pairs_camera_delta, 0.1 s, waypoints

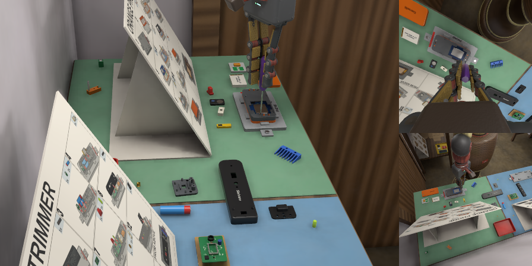R 125 -113 1124, -2 85 53, 58 44 -68, 14. Base. Camera 1418, 2 -85 -53

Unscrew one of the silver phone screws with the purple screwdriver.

position x=-2 y=+2 z=+2 rotation rx=-0.4 ry=-0.6 rz=-0.3 grip=-9 | base forward=+0 left=+0 turn_left=+0.0
